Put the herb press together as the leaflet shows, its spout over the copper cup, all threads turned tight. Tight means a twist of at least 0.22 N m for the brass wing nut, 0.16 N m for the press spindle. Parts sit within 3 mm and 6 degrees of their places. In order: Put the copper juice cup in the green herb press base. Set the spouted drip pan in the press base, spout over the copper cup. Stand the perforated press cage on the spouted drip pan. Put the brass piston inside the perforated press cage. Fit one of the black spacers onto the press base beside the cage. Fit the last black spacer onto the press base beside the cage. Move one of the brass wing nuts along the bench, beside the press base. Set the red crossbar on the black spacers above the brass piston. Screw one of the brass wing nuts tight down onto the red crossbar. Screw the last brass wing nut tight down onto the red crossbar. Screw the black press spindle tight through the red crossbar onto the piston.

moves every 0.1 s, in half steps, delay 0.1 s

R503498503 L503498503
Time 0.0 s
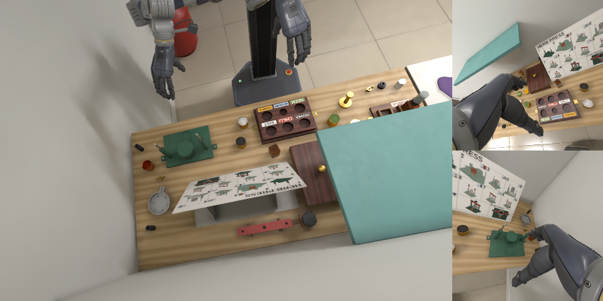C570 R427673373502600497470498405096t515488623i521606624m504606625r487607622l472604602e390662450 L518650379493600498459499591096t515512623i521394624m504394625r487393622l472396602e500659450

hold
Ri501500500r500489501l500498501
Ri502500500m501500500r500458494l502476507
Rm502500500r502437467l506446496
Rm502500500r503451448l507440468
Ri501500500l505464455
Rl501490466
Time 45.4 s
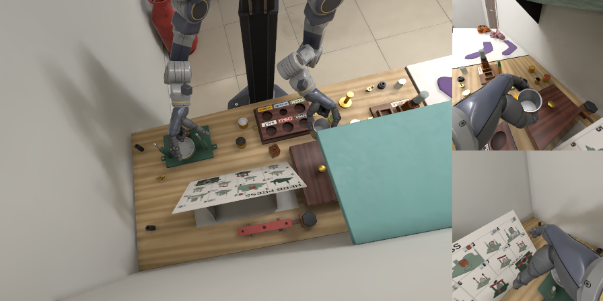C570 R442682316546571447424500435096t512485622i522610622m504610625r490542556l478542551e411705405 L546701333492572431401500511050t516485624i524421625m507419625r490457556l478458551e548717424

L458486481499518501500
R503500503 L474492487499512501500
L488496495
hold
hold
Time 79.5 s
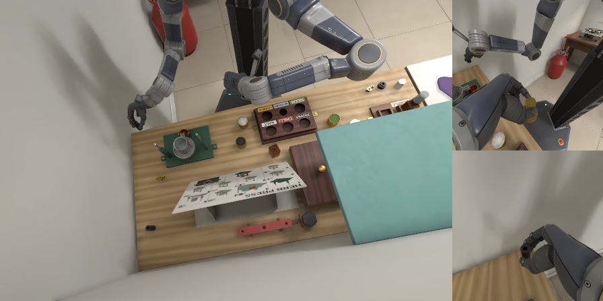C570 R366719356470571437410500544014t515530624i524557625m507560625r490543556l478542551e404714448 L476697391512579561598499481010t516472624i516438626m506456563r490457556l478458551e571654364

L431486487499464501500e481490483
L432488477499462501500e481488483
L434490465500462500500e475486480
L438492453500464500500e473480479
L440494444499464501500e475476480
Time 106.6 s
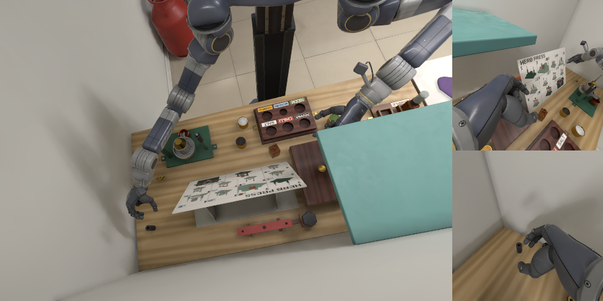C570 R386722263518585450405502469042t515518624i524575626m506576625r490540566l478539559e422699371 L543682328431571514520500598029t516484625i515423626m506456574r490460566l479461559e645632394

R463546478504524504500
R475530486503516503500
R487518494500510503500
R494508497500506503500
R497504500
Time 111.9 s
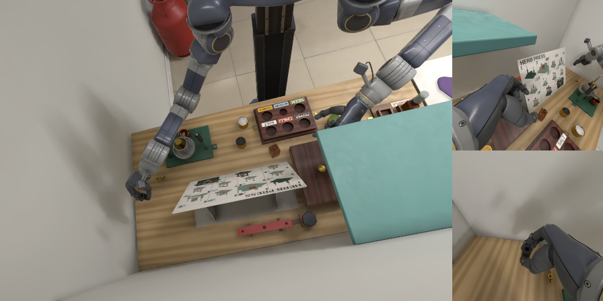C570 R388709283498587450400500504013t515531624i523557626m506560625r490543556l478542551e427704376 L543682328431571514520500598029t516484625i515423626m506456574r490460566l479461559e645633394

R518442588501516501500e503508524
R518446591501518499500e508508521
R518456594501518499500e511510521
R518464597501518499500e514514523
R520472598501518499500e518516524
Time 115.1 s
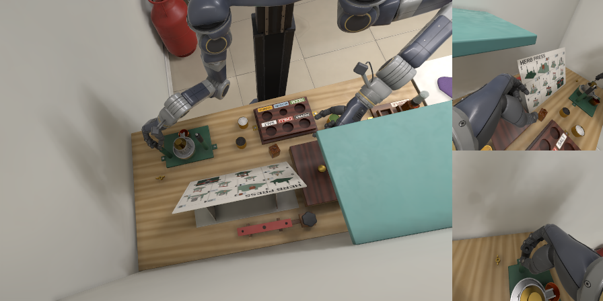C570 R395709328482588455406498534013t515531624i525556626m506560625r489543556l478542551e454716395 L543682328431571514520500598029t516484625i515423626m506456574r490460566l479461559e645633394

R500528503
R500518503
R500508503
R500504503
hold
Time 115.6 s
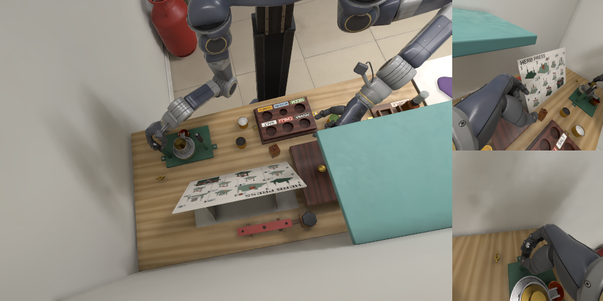C570 R395714328482588455406498534012t515531624i525556626m506560625r489543556l478542551e462717397 L543682328431571514520500598029t516484625i515423626m506456574r490460566l479461559e645633394

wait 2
Rt501510497i498493498m500495498
Rt500499500i500499500m500499500
Rt500499500i500501500m500501500
Rt500498500i500502500m500503500
Rt500497500i500504500m500504500
Rt500493500i501512499m500508500r500499502l500500501
Rt500489500i499515499m500511500r501497503l500499504
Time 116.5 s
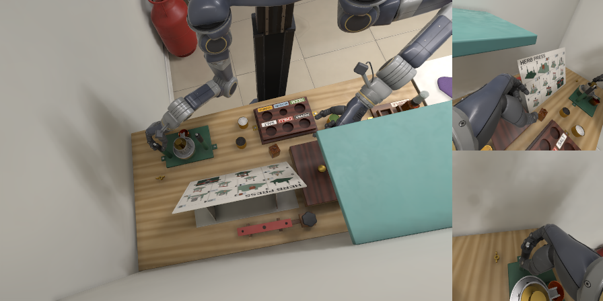C570 R396715328482588455406498534024t515526624i525563626m506566625r490543556l478542552e462717397 L543682328431571514520500598029t516484625i515423626m506456574r490460566l479461559e645633394

Rt500493500i499513499m500509500r500499505l500499503
Ri499507500r500499503l501498505
Rr500500502l501500503
Rr500500502l501500502
Rr500500502l500500502
Rr500500502
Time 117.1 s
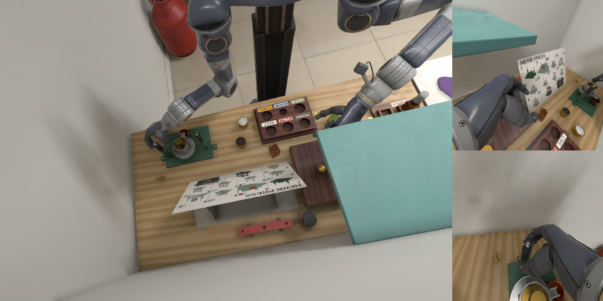C570 R396715328482588455406498534042t515518624i524576625m506575625r490541563l478540558e462717397 L543682328431571514520500598029t516484625i515423626m506456574r490460566l479461559e645633394

Rr500500502
Rr500500502
Rr500500502l501499501
hold
R503486508
R508460521
R507440522501502499500e437492489
R500430506507508495500e375478469
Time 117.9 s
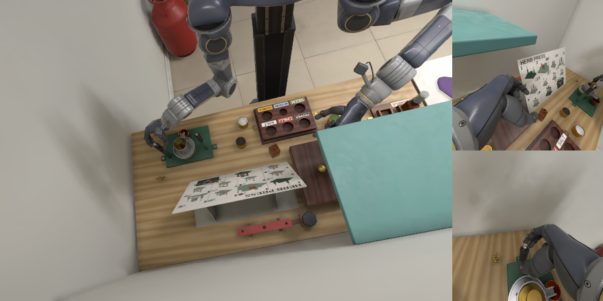C570 R397709331482588455406498535042t515518624i524576625m506575625r490541565l479539560e456717396 L543682328431571514520500598029t516484625i515423626m506456574r490460566l479461559e645633394

R494438492508512494500e374468449
R492462482507510493500e429474445
R490476481504508496500e487488440
R493480483503506497500e526500429
R496484486505506497500e540500428
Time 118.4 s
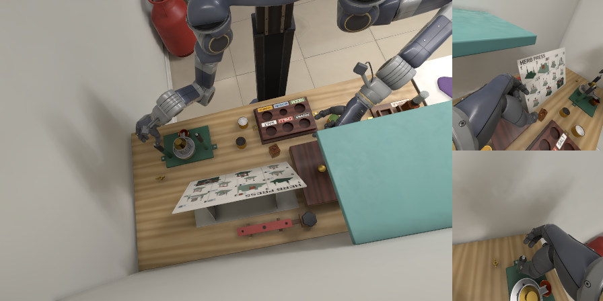C570 R395697328482591462410500543042t515518624i524576625m506575625r490541565l479539560e442712380 L543682328431571514520500598029t516484625i515423626m506456574r490460566l479461559e645633394

R494488486505506497500e539494433
R492488485504508496500e531490439
R492486485504508496500e524484441
R486472471508514494500e528466412
R479460452512520492500e530440379
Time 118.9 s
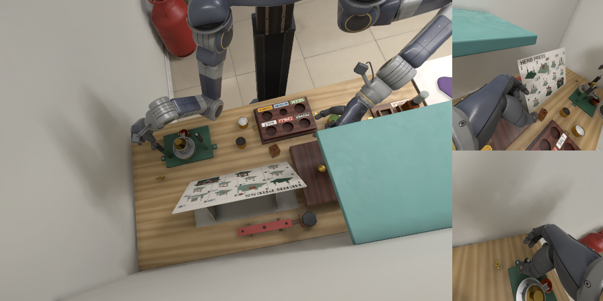C570 R393693323484593468413501549042t515518624i524576625m506575625r490541565l479539560e450707360 L543682328431571514520500598029t516484625i515423626m506456574r490460566l479461559e645632394

R478462440515524486500e524424380
R478472440516526485500e514418400
R477494447516526488500e513428426
R479526454516524488500e516444450
R484558467512520489500e522464469
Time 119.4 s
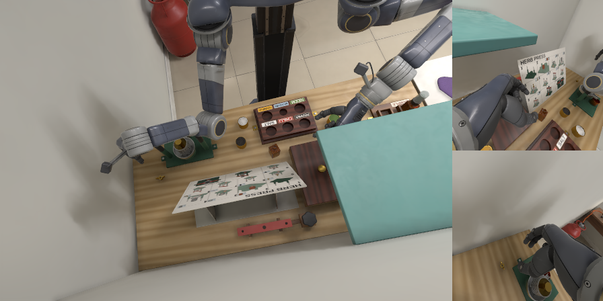C570 R388687308490599486427503568042t515518624i524576625m506575625r490541565l479539560e455687335 L543682328431571514520500598029t516484625i515423626m506456574r490460566l479461559e645633395

R490582481509516492500e533482484
R497596492508514494500e534496492
R499598499507510495500e519510503
R499594501504508496500
R500592503504508496500
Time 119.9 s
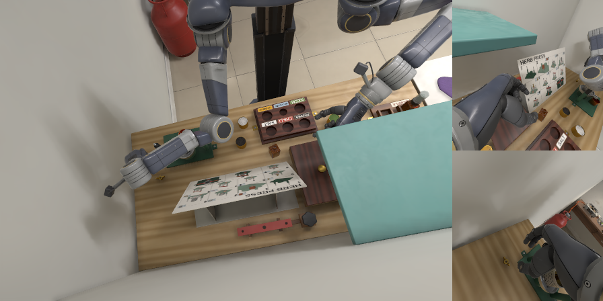C570 R386712304497600496437501578042t515518624i524576625m506575625r490541565l479539560e461687334 L543682328431571514520500598029t516484625i515423626m506456574r490460566l479461559e645633395

R500582503504508496500
R499566501504508496500
R499546501503506497500
R500528503
R500516503
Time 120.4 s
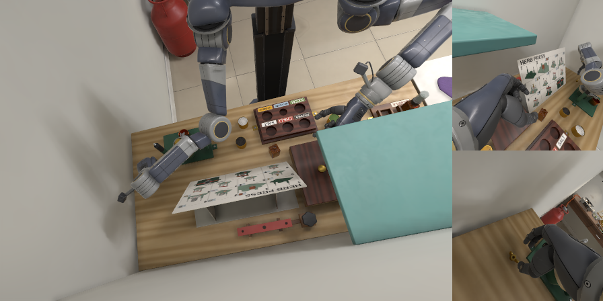C570 R386730304500600500442500582042t515518624i524576625m506575625r490541565l479539560e459689336 L543682328431571514520500598029t516484625i515423626m506456574r490460566l479461559e645633395

R500508503500500500500
hold
R499500501
hold
hold
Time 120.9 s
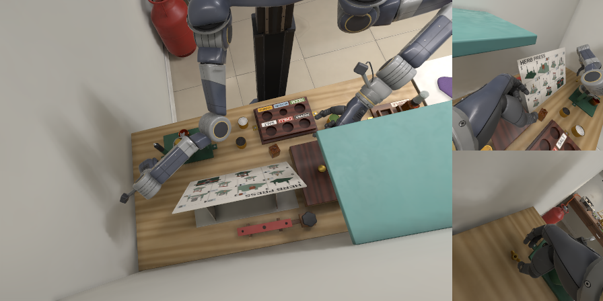C570 R386732304500600500442500582042t515518624i524576625m506575625r490541565l479539560e458689336 L543682328431571514520500598029t516484625i515423626m506456574r490460566l479461559e645633395

hold
R500498503e505490491
Re516478482
R501498501500500500500e518472476
Re518470476
Re518468476
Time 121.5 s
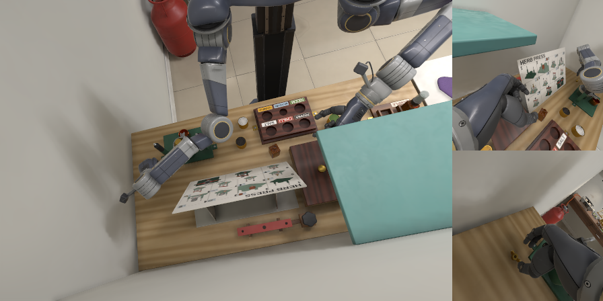C570 R386732304500600500443500582042t515518624i524576625m506575625r490541565l479539560e462684332 L543682328431571514520500598029t516484625i515423626m506456574r490460566l479461559e645632394

Re517466478
Re514464478
R499498501e512462478
Re507462480
Re505470486
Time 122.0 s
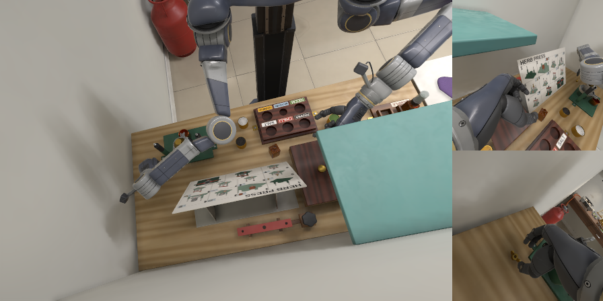C570 R386732304500600500443500582042t515518624i524576625m506575625r490541565l479539560e466676327 L543682328431571514520500598029t516484625i515423626m506456574r490460566l479461559e645632394

hold
R500500503
hold
hold
R500504503i500499500m500499500
R500524503500502500500t500502500
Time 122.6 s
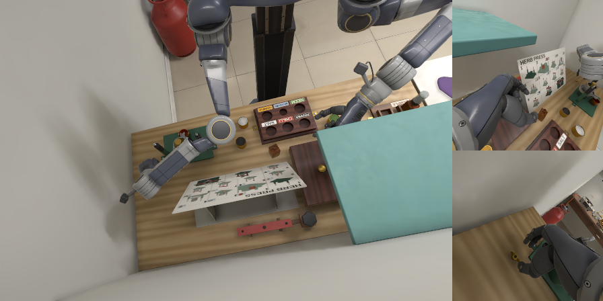C570 R386732304500600500443500582042t515518624i524576625m506575625r490541565l479539560e467673326 L543682328431571514520500598029t516484625i515423626m506456574r490460566l479461559e645632395

R500544500t501510499i499495500m500495499r500500499l500501498
R499550501t500503500i499499500m500498500r500500501l500501500
R500546503t500509499i499495499m500495499r500500499l500500499
R500532503t499497501i501500500m500501500r500500501l500500501
R500518503i501500500
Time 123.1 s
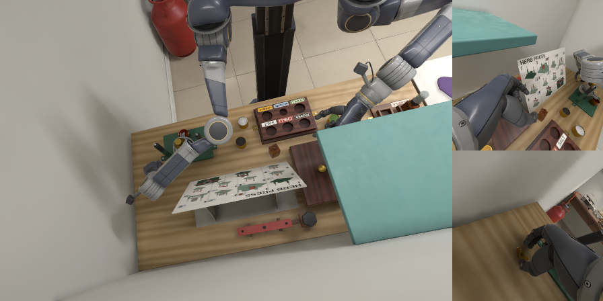C570 R386743304500600500443500582032t515525624i523572625m506571625r490541565l479540559e464677328 L543682328431571514520500598029t516484625i515423626m506456574r490460566l479461559e645632395

R501508501
R500504500
hold
Rt501499500
hold
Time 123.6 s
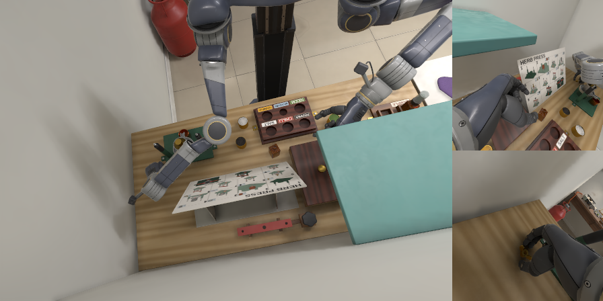C570 R386746304500600500443500582035t514522624i524572625m506572625r490541566l478539560e463678328 L543682328431571514520500598029t516484625i515423626m506456574r490460566l479461559e645632395

hold
Rt501505500i500496500m500496500
hold
Rt501505500i500496500m500496500
Rt500505500i500496500m500496500
Rt500505500i500496501m500496501
Rt500505499i500496500m500496500
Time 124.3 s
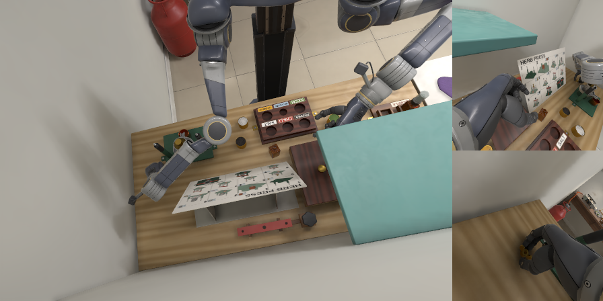C570 R386746304500600500443500582024t515527625i524565625m506566625r490541566l478539560e463678328 L543682328431571514520500598029t516484625i515423626m506456574r490460566l479461559e645632395

Rt500506500i500495500m500495500
Ri500494500m500495500
Rt500504500i500495500m500495500
Rt500506500i500494500m500495500
Rt500502500i499499500m500495500
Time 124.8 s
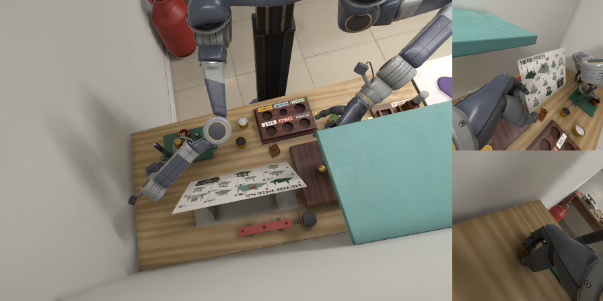C570 R386746304500600500443500582012t515532625i524559626m506559625r490541566l478539560e463678328 L543682328431571514520500598029t516484625i515423626m506456574r490460566l479461559e645632395

Rm500495500
Rt501508498i499495499m500498499
R500502503t501517495i499491497m500495497r500500498l501500498
Rt502525491i498488496m500492495r500500497
Rt503525490i497488495m499491495r500500497l501500497
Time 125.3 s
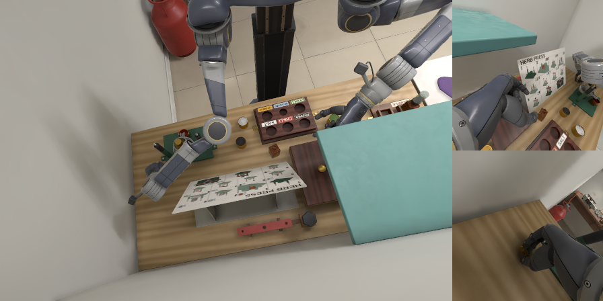C570 R386746304500600500443500582009t514533625i524557626m507557625r490541564l479540558e463678328 L543682328431571514520500598029t516484625i515423626m506456574r490460566l479461559e645632394

Rt503524491r500500497
Rm499490495r500500497l501500498
Ri498487495r500500497l500500498
hold
Rr500500497l500500498
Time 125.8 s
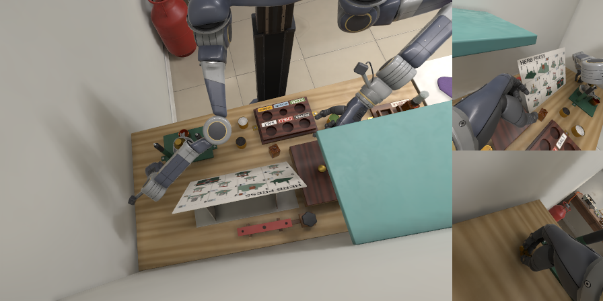C570 R386746304500600500443500582008t514534625i525557626m506557625r490540560l479540555e463678328 L543682328431571514520500598029t516484625i515423626m506456574r490460566l479461559e645632395

R500486503
R499458501r500501497l500501498e511480488
R500428500e517468483
R501408501500498500500e520464483
R500396503t503516495i497491497m500493497r499501499l500501499e519462485
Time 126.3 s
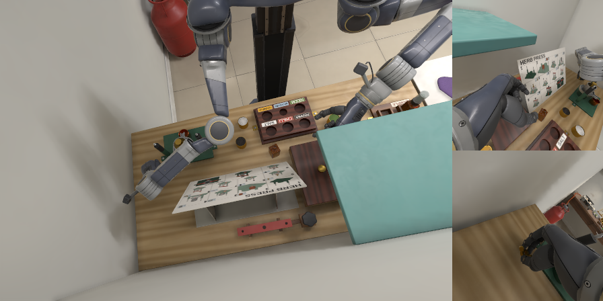C570 R386732304500600500443500582008t514534625i525557626m506557625r490541557l478541552e467672325 L543682328431571514520500598029t516484625i515423626m506456574r490460566l479461559e645632395

R500394503500496500500e516460485
R500394503r500501499l500501499e513458485
R500394503500496500500t503518494i498489496r500501499e508456485
R505396507t503520493i498488496m499492496e512456489
R511398515500496500500t503522492i497487495m499491495e516456491
